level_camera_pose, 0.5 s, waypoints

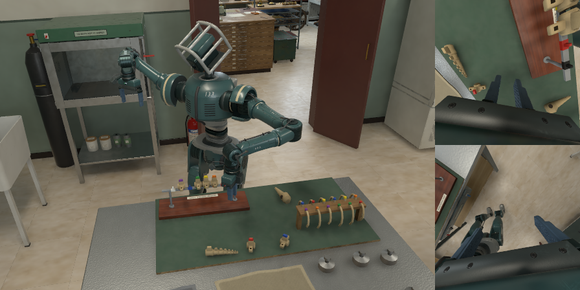R -456 665 1665, 0 100 0, -86 0 51, 110. L 31 911 1192, -1 100 0, 46 0 89, 28. Base. Camera 1079, -2 49 87, 100 3 0
R386666666500600500414500551110 L508728548499600500546500589028 B500500500

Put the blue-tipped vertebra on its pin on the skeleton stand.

L548742522500600500550500587028
